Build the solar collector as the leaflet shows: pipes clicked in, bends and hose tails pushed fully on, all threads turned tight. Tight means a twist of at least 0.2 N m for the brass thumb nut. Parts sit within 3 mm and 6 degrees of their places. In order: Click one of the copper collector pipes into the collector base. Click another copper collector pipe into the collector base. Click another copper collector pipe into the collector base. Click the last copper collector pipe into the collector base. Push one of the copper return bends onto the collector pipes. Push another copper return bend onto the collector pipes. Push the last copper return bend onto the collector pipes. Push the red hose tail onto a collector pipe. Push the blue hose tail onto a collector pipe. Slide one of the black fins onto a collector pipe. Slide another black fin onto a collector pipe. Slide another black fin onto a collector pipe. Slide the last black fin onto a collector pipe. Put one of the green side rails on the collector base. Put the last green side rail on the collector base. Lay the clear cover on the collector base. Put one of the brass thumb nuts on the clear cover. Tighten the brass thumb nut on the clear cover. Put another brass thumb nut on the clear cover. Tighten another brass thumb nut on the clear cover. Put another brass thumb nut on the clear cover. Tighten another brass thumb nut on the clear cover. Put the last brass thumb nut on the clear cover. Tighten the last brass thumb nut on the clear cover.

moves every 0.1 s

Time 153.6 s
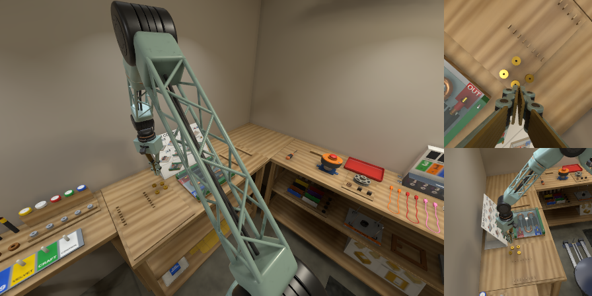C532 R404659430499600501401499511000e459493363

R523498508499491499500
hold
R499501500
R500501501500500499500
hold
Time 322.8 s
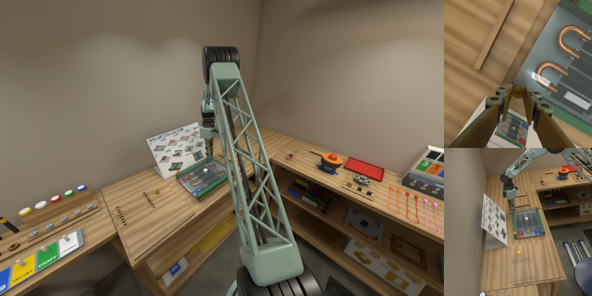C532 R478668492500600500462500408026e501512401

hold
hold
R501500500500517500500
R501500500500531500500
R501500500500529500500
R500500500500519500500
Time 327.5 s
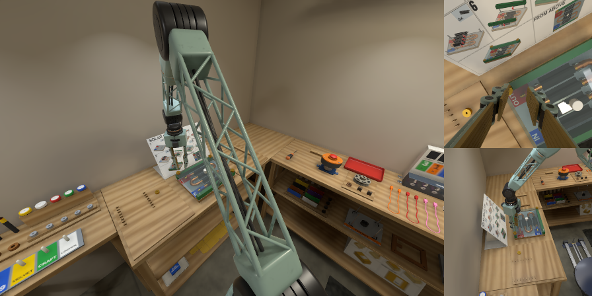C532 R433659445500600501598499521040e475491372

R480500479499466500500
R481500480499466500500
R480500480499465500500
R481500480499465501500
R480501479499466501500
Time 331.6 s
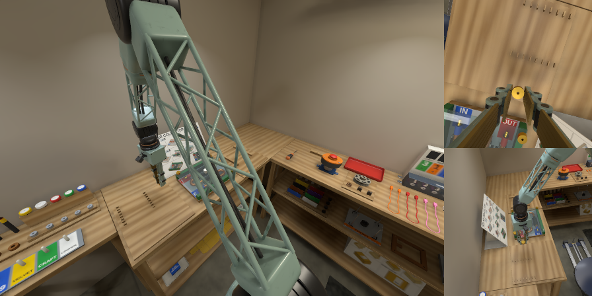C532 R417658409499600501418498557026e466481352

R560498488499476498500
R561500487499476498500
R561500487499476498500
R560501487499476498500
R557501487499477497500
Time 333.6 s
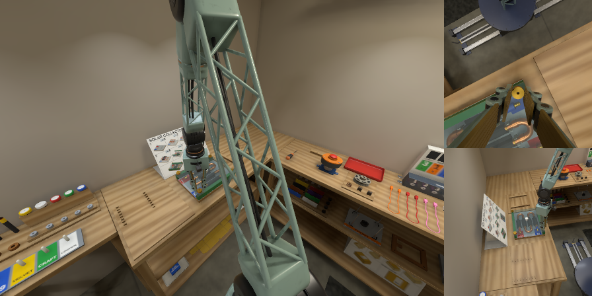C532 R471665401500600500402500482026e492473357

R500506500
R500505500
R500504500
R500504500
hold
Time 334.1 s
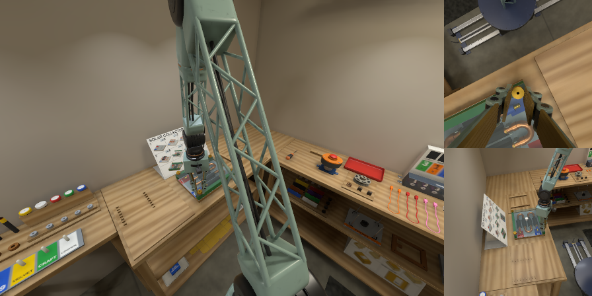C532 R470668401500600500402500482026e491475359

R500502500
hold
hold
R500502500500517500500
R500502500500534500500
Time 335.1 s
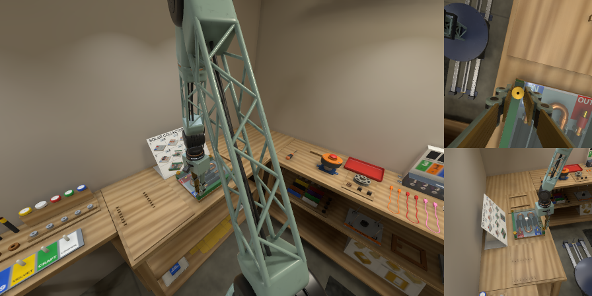C532 R471668401500600500427500568026e491475359

R500502500500542500500
R499502500500541500500
R499502500500541500500
R500502500500542501500
R500502500500542501500
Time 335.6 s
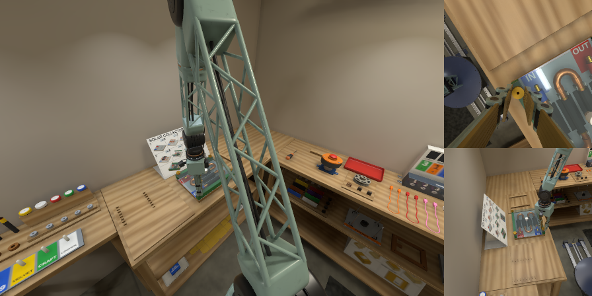C532 R471668401500600500495500600026e491475359

R500502500500541500500
R499502500500541499500
R499502500500542500500
R499502500500542501500
R499502500500542501500
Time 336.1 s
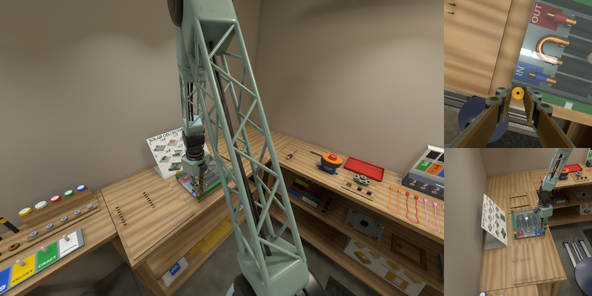C532 R470668401500600500566500575026e491475359

R499502501500542500500
R500502501500541501500
R500502501500541501500
R500502501500542500500
R499502500500542500500
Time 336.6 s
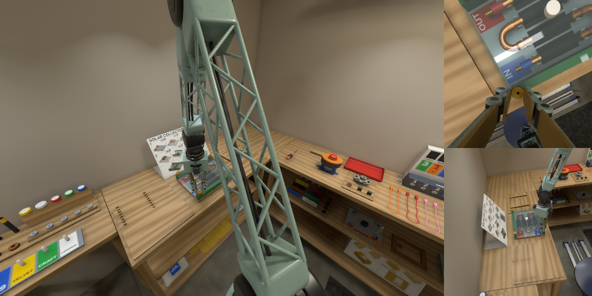C532 R471668401501600500600500508026e491475359

R499502500500541500500
R500502501500541500500
R500502501500542500500
R500501501500542500500
R500501500501542500500
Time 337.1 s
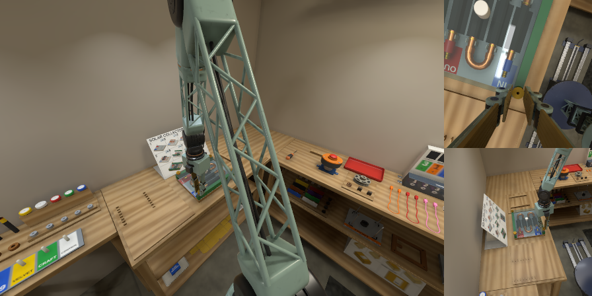C532 R471668401500600500578499437026e491475359

R500501501501542500500
R500501500500541500500
R500501500500541500500
R500501500500542500500
R500501500500542500500
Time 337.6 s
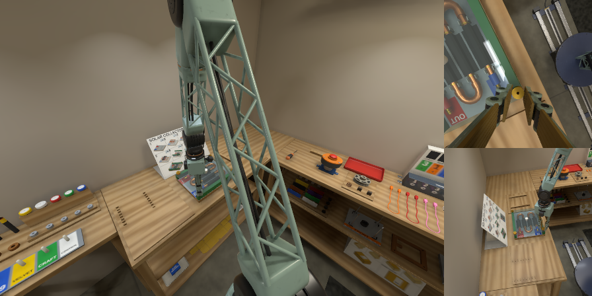C532 R470668401500600500512500401026e491475359

R500501500500541500500
R500501500500541500500
R500501500500542500500
R500501500500542500500
R500501500501541500500
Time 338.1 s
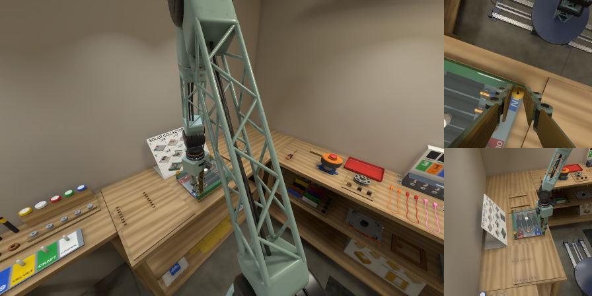C532 R470668401500600500439500421026e491475359

R500501500500532500500
R500501500500516500500
hold
hold
R500501500500483500510
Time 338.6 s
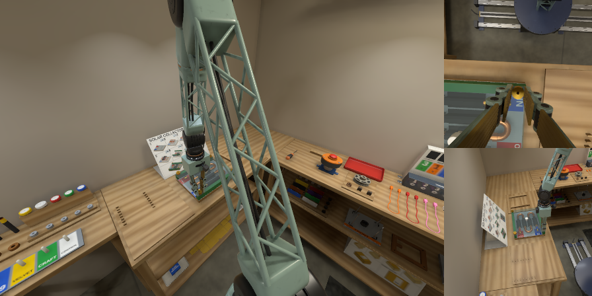C532 R470668401500600500425500434026e491475359

R500501500500465500500
R500501500500458500500
R500501500500458500500
R500500500500458500500
R500499500500458500500
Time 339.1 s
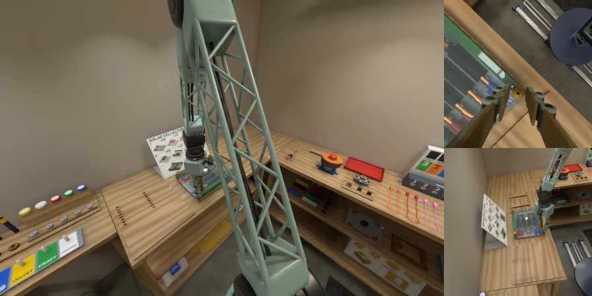C532 R470668401500600500492500400036e491475359

R500499500500459500500
R500500500500459500500
R500500500500459500500
R500500500500458500500
R500500500499458500500
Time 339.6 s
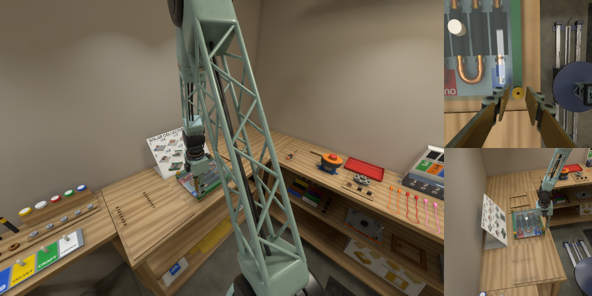C532 R470668401500600500565500424036e491475359

R500500500499459500500
R500500500500459500500
R500499500500459500500
R500500500500459500500
R500500500500459500500
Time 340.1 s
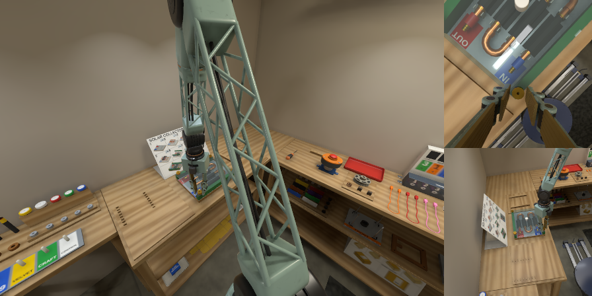C532 R471668401501600499600499490036e491475359

R500500500500459500500
R500500500500458500500
R500500500500458500500
R500500500500459500500
R500500500500459500500
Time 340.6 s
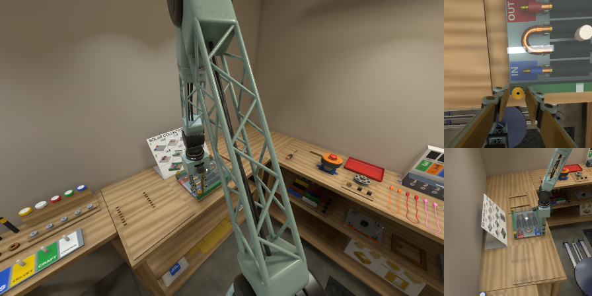C532 R470668401501600500578500563036e491475359

R500500500500459500500
R500500500500459500500
R500500500500459500500
R500500500500458500500
R500500500500458500500
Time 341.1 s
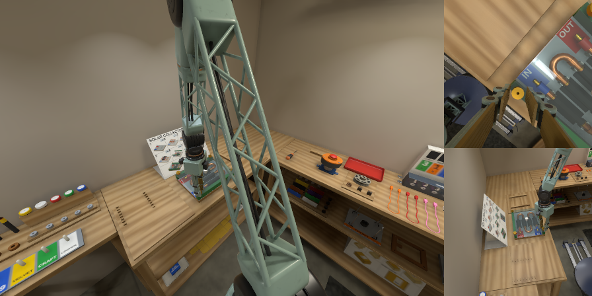C532 R470668401501600500512500599036e491475359

R500500500500459500500
R500500500500459500500
R500500499500459500500
R500500500500459500500
R500500500500459500500
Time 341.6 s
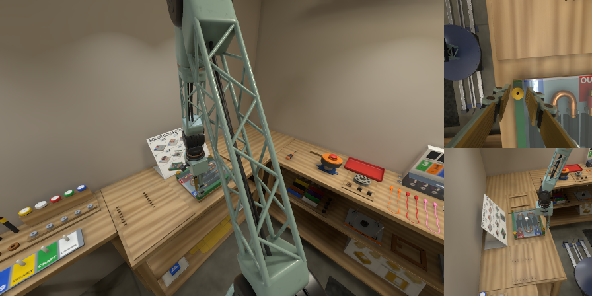C532 R470668401500600500439500579036e491475359

R501500500500460500500
R500500500500461500500
R500500500500460500500
R500500500500461500463
R500500500500470500500
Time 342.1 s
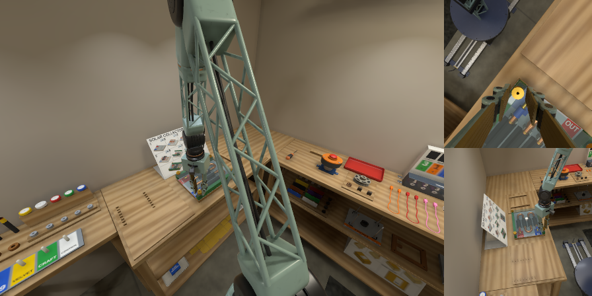C532 R470668401500600500402500519035e491475359

R500500500500481500500
R500500500500491500500
hold
hold
hold
hold
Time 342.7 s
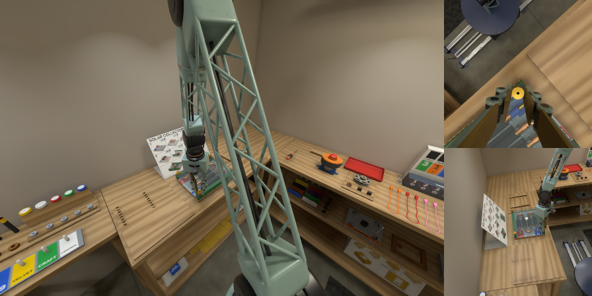C532 R471668401500600500400500507026e491475359

R500500500500517500500
R500500500500534500500
R500500500500540500500
R500500500500540500500
R500500500500540500500
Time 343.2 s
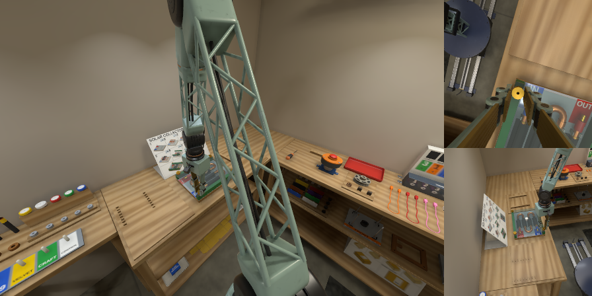C532 R471668401500600500423500564026e491475359

R500500500500540500500
R500500500500541500500
R500500500500541500500
R500500500500541501500
R500500500500540501500
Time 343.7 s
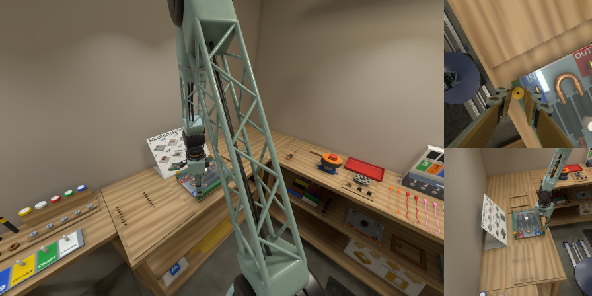C532 R470668401500600500488500599026e491475359

R500500500500540500500
R500500500500540499500
R500500500500541500500
R500500500500540501500
R500500500500540500500
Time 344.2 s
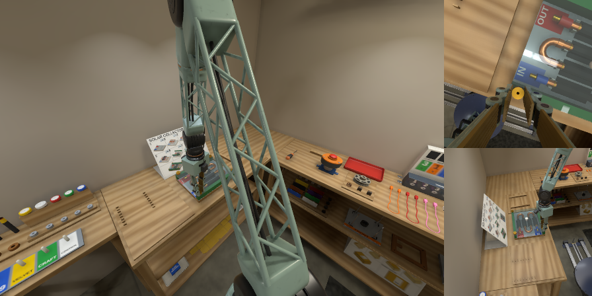C532 R470668401500600500559500581026e491475359

R500500500500540500500
R500500500500541500500
R500500500500541500500
R500500500500540500500
R500500500500540500500
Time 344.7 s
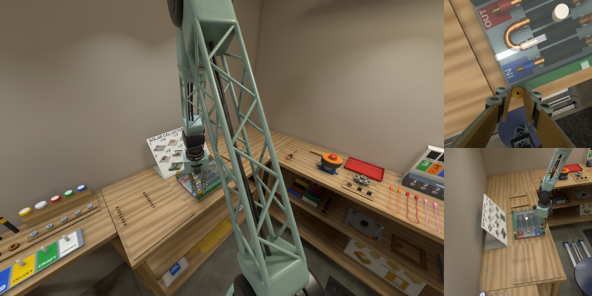C532 R470668401500600500598500518026e491475359

R500500500500541500500
R500500500500541501500
R500500500500542500500
R500500500500542500500
R500500500500542500500
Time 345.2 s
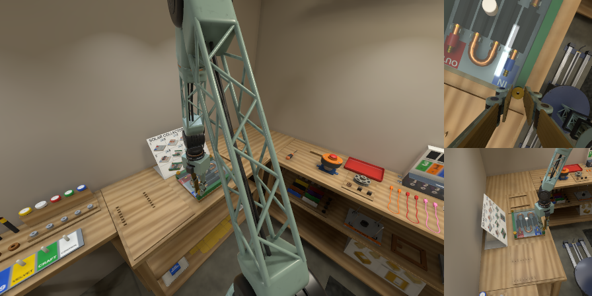C532 R470668401500600500583500444026e491475359

R500500500500542500500
R500500500500542500500
R500500500500542501500
R500500500500542500500
R500500500500541499500
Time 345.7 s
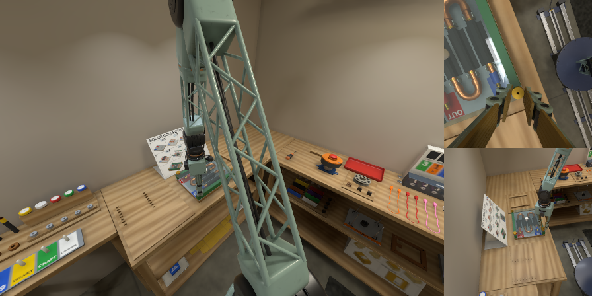C532 R471668401500600500519499402026e491475359

R500500500500541500500
R500499500501541501500
R500499500500541500500
R500499500500540499500
R500499500500540500500
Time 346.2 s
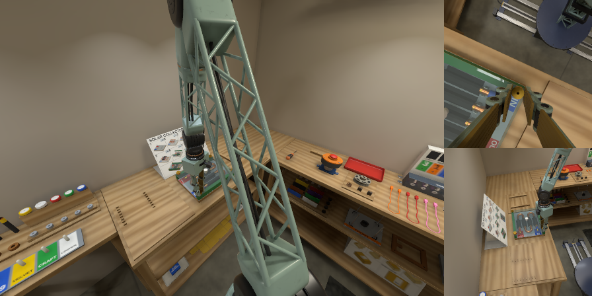C532 R471668401500600500447500415026e491475359

R500499500501539501500
R500499500500525500500
R500499500500509500500
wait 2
R500499500500500500500
hold
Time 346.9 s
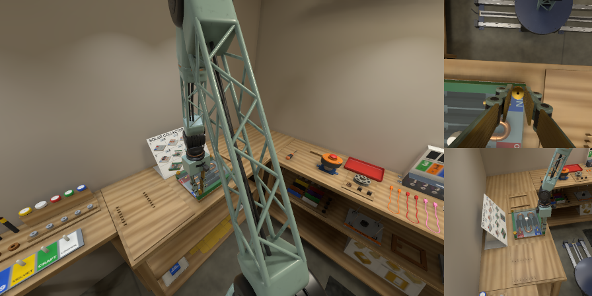C532 R471668401500600500424500435026e491475359

R500499500500493500510
R500499500500476500500
R500500500500463500500
R500501500500459500500
R500501500500459500500
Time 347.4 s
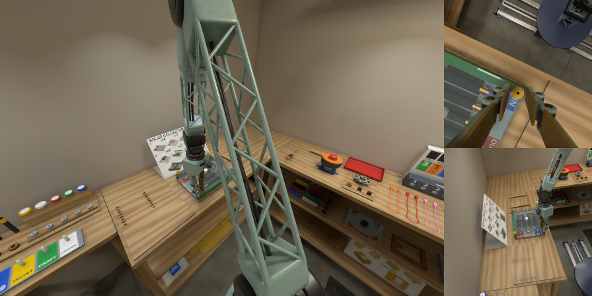C532 R471668401500600500461500408036e491475359

R500500500500459500500
R500500500500459500500
R500500500500459500500
R500500500500458500500
R500500500500458500500
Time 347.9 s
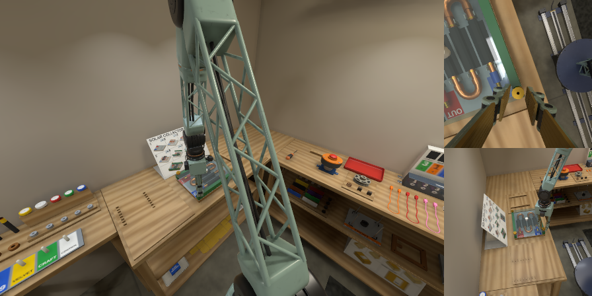C532 R470668401500600500536500407036e491475359

R500500500500459500500
R500500500500459500500
R500500500500459500500
R500500500500459500500
R500500500500459500500
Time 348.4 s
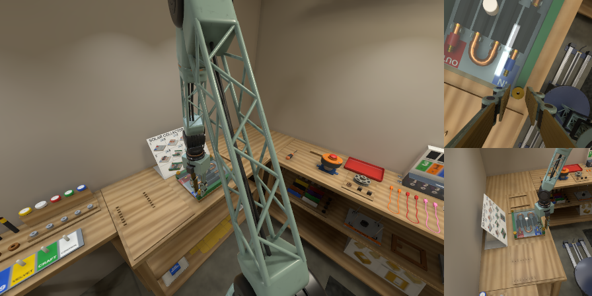C532 R470668401500600500591500459036e491475359

R500500500500459500500
R500500500500459500500
R500500500500459500500
R500500500500459500500
R500500500500459500500
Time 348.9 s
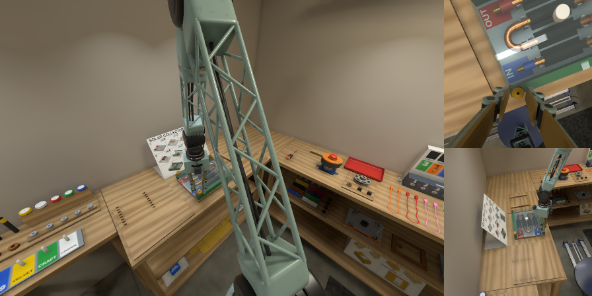C532 R471668401500600499594500534036e491475359

R500500500500459500500
R500500500500458500500
R500500500500458500500
R500500500500459500500
R500500500500459500500
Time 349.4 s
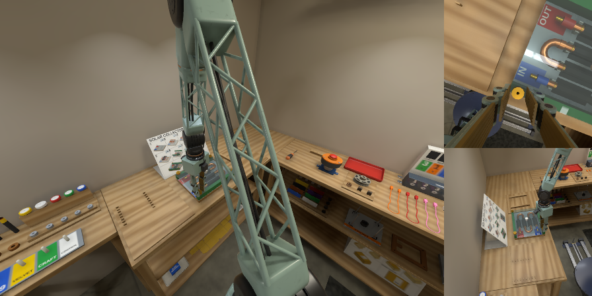C532 R471668401500600499544500590036e491475359

R500500500500459500500
R500500500500459500500
R500500500500459500500
R500500500500459500500
R500500500500459500500
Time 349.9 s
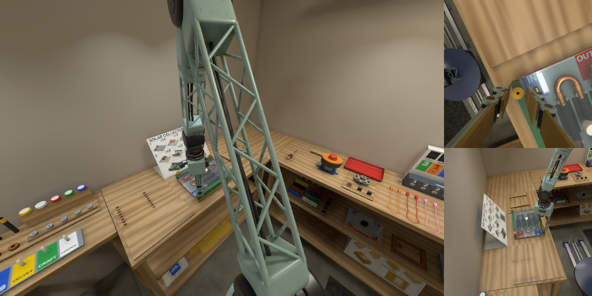C532 R470668401501600500469500595036e491475359

R500500500500459500500
R500500500500460500500
R500500500500460501500
R500500500500460501500
R500500500500461500500
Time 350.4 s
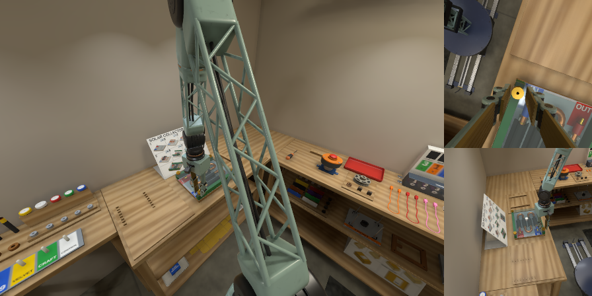C532 R470668401500600500412500547036e491475359

R500500500500464500464
R500500500500474500500
R500500500500486500500
R500500500500494500500
R500500500
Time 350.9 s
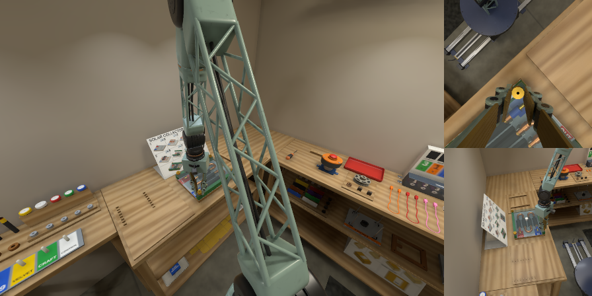C532 R471668401500600500400500508027e491475359

hold
hold
hold
hold
R500500500500517500500
R500500500500534500500
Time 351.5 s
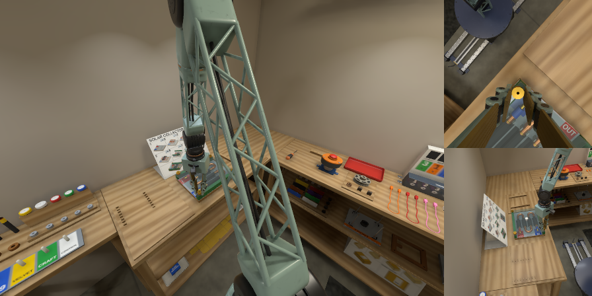C532 R471668401500600500403500525026e491475359

R500500500500540500500
R500500500500540500500
R500500500500541500500
R500500500500541500500
R499500500500540500500
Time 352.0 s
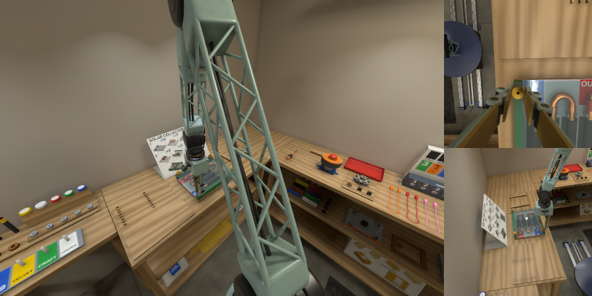C532 R471668401500600500447500585026e491475359

R499500500500540500500
R499500500500540500500
R500500500500540500500
R500500500500540500500
R500500500500540500500
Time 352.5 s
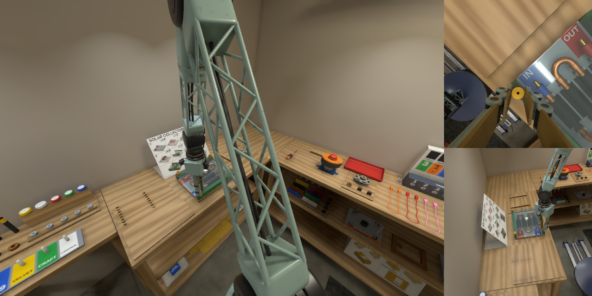C532 R471668401500600500519500598026e491475359

R499500500500540500500
R499500500500541500500
R499500500500541500500
R500500500500540500500
R500500500500540500500
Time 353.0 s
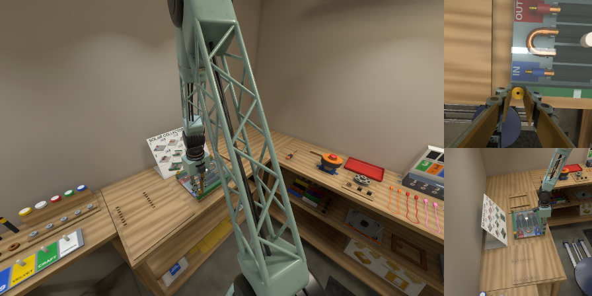C532 R471668401500600500581500559026e491475359

R500500500500540500500
R500500500500541500500
R500500500500542500500
R500500500500542500500
R500500500500541500500
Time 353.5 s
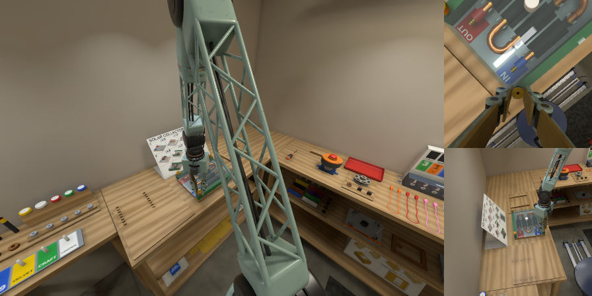C532 R471668401500600500599500485026e491475359

R500500500500541500500
R500499500500542500500
R500499500500542500500
R500499500500542500500
R500499500500542500500
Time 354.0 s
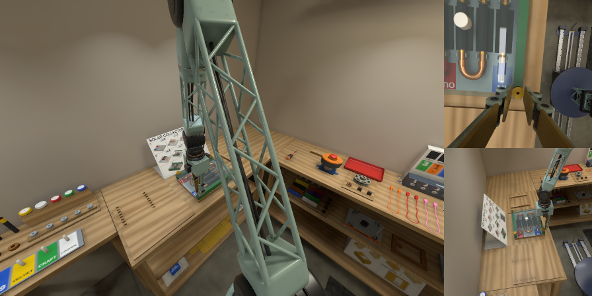C532 R470668401500600500560500420026e491475359

R500499500500542500500
R500499500500542500500
R500499500500542500500
R500499500500542500500
R500499500500541500500
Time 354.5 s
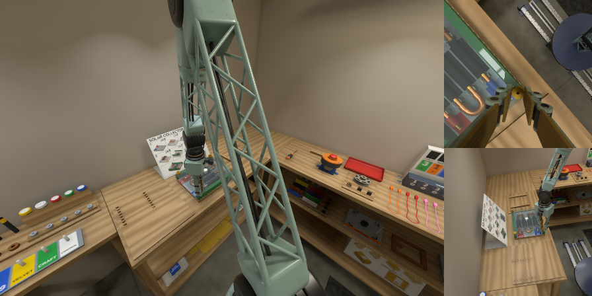C532 R470668401500600500486500401026e491475359

R500499500500540500500
R500499500500540500500
R500499500500540500500
R500499500500537500500
R500499500500522500500
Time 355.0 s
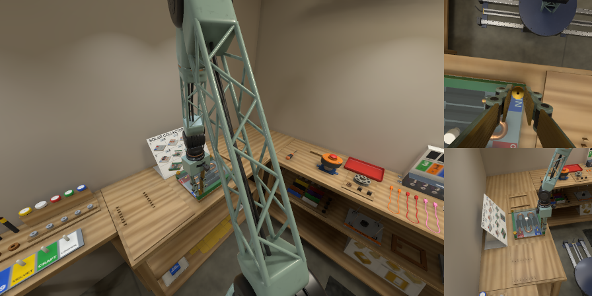C532 R470668401500600500425500434026e491475359

hold
R500499500500501500500
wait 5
R500498500
hold
hold
R500498500500483500510
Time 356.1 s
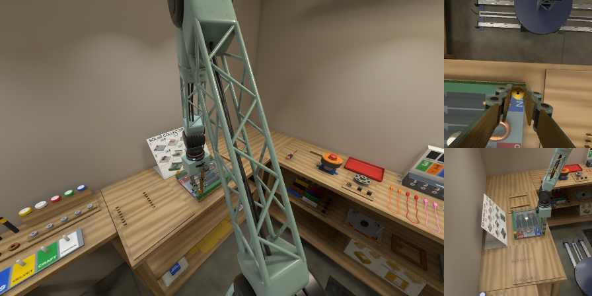C532 R471668401500600500425500434026e491475359

R500498500500466500500
R500499500500459500500
R500500500500458500500
R500501500500458500500
R500500499500459500500
